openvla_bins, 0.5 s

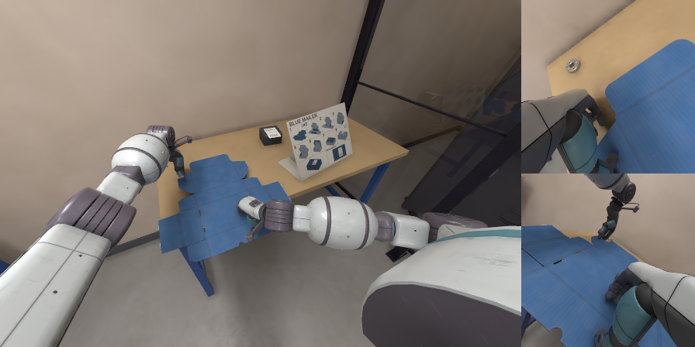R -51 189 757, -11 63 77, -56 -68 47, 62, tips 22 17 153, 30 100 154, 6 100 154. L -382 23 928, 17 93 31, 38 23 -90, 37, tips 23 -19 142, 23 -97 143, 8 -55 93. Base. Head -25 42. Camera 664, 0 -74 -67

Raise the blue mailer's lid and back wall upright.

128 128 128 129 128 127 135 128 127 128 128 128 128 128 129 128 141 143 104 128 128 128 80 128 128 128 128 128 128 128 128 128 128 128 128 128 128
